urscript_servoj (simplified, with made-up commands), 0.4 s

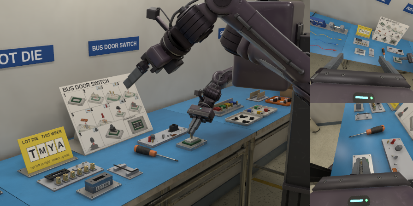R joints 5 67 -44 109 -35 9 -152, 362 -149 968, 18 74 -65, 97 -24 0, 6. L joints 113 147 -68 132 -83 33 -99, 255 462 1328, 73 -23 -64, -16 -97 16, 110. Torso joints 919. Base. Camera -199 1287 1510, 44 -86 -26, -89 -46 0
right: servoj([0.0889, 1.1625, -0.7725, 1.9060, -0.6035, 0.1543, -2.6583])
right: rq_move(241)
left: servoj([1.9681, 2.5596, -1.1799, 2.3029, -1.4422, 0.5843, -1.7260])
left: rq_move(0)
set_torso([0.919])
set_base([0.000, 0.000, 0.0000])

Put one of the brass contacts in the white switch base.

right: servoj([0.0894, 1.1574, -0.7758, 1.8987, -0.6027, 0.1536, -2.6642])
right: rq_move(255)
